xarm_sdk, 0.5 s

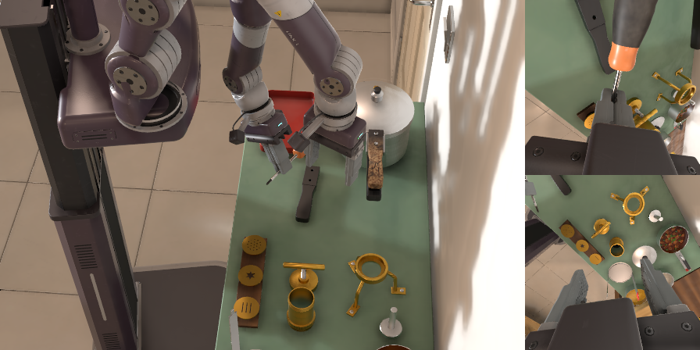R 369 -330 385, 0 0 -100, 77 -63 -1, 69. L 307 -97 130, 33 -36 -87, 61 -62 49, 5. Base. Camera 185 -1315 1534, 4 65 -76, 100 -9 -2
right.set_servo_cartesian([369.0, -330.0, 385.2, -179.7, 0.1, 50.6])
right.set_gripper_position(624)
left.set_servo_cartesian([306.7, -97.5, 129.5, 150.8, 1.1, 43.9])
left.set_gripper_position(46)
base.move(0.0, 0.0, 0.0)

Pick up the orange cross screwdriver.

right.set_servo_cartesian([370.4, -322.4, 387.7, -179.7, 0.1, 50.6])
left.set_servo_cartesian([354.4, -97.9, 186.6, 132.7, -29.1, 22.5])
left.set_gripper_position(0)
base.move(0.1, 0.0, 0.0)
